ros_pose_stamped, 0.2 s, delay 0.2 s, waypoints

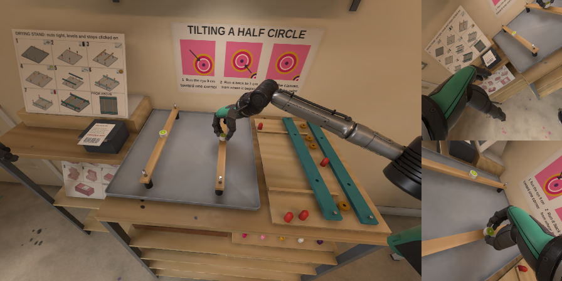R 558 -197 84, 0 0 -100, 87 50 0, 19, tips 14 31 124, 23 64 125, 5 64 125, -10 43 56, -22 42 51. L 398 323 218, 0 -1 -100, -93 37 0, 96, tips 15 12 123, 21 -106 124, 4 -106 125, -13 -107 122, -28 -104 102. Base. Head -15 38. Camera 122 -22 490, 70 -21 -68, -26 -97 2
right_pose: {position: {x: 0.5583, y: -0.1969, z: 0.0841}, orientation: {x: 0.499, y: 0.866, z: 0.000, w: 0.002}}
right_gripper: {position: 0.0186}
right_thumb: {thumb_x: 0.0144, thumb_y: 0.0306, thumb_z: 0.1241}
right_index: {index_x: 0.0235, index_y: 0.0641, index_z: 0.1250}
right_middle: {middle_x: 0.0054, middle_y: 0.0643, middle_z: 0.1252}
right_ring: {ring_x: -0.0103, ring_y: 0.0432, ring_z: 0.0561}
right_little: {little_x: -0.0220, little_y: 0.0419, little_z: 0.0505}
left_pose: {position: {x: 0.3981, y: 0.3229, z: 0.2176}, orientation: {x: 0.562, y: -0.827, z: 0.003, w: 0.004}}
left_gripper: {position: 0.0960}
left_thumb: {thumb_x: 0.0150, thumb_y: 0.0120, thumb_z: 0.1231}
left_index: {index_x: 0.0211, index_y: -0.1057, index_z: 0.1242}
left_middle: {middle_x: 0.0040, middle_y: -0.1062, middle_z: 0.1253}
left_ring: {ring_x: -0.0125, ring_y: -0.1069, ring_z: 0.1215}
left_little: {little_x: -0.0281, little_y: -0.1044, little_z: 0.1022}
base: {forward: 0.0000, left: 0.0000, turn_left: 0.000}
head: {pan: -0.263, tilt: 0.663}

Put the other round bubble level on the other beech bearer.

right_pose: {position: {x: 0.5608, y: -0.1955, z: 0.0801}, orientation: {x: 0.500, y: 0.866, z: -0.001, w: 0.002}}
right_gripper: {position: 0.0045}
right_thumb: {thumb_x: 0.0153, thumb_y: 0.0468, thumb_z: 0.1191}
right_index: {index_x: 0.0225, index_y: 0.0559, index_z: 0.1226}
right_middle: {middle_x: 0.0058, middle_y: 0.0560, middle_z: 0.1220}
right_ring: {ring_x: -0.0106, ring_y: 0.0426, ring_z: 0.0558}
right_little: {little_x: -0.0215, little_y: 0.0415, little_z: 0.0509}
left_pose: {position: {x: 0.3983, y: 0.3235, z: 0.2174}, orientation: {x: 0.562, y: -0.827, z: 0.003, w: 0.004}}
base: {forward: 0.0000, left: 0.0000, turn_left: -0.001}
head: {pan: -0.265, tilt: 0.662}
